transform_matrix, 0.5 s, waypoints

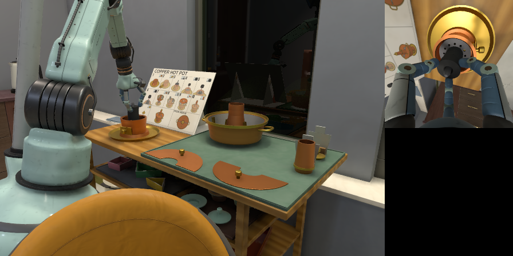R 330 465 132, 20 14 -97, -97 20 -17, 45, tips 0 -30 146, 26 15 146, -26 15 146. Base. Camera -163 -704 389, 55 79 -28, 82 -57 -1
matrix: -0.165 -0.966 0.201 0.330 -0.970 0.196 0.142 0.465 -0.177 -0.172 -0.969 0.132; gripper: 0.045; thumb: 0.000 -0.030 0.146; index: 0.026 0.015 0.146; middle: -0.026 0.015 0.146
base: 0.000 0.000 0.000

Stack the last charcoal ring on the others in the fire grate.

matrix: -0.165 -0.966 0.201 0.330 -0.970 0.196 0.143 0.465 -0.177 -0.171 -0.969 0.155; gripper: 0.076; thumb: 0.000 -0.049 0.146; index: 0.042 0.024 0.146; middle: -0.042 0.024 0.146
